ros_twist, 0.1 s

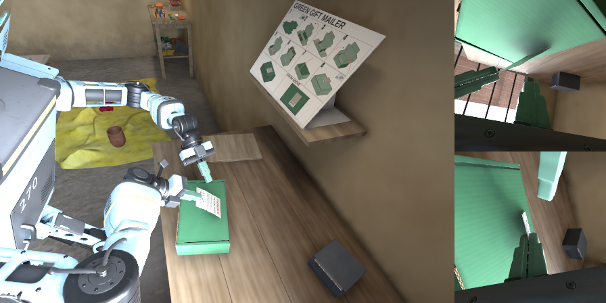R 532 -31 931, 80 10 -59, 60 -6 80, 0. L 576 27 948, 32 -74 -59, 92 40 -1, 0. Base. Camera 517 -461 1553, 17 70 -69, 98 -18 6

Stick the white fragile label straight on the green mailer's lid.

right_twist: {linear: {x: -0.057, y: -0.001, z: -0.079}, angular: {x: 0.00, y: 0.00, z: 0.00}}
right_gripper: {position: 0.000}
left_twist: {linear: {x: 0.033, y: -0.120, z: -0.169}, angular: {x: 0.22, y: 0.02, z: 0.07}}
left_gripper: {position: 0.000}
cmd_vel: {linear: {x: 0.000, y: 0.000}, angular: {z: 0.00}}
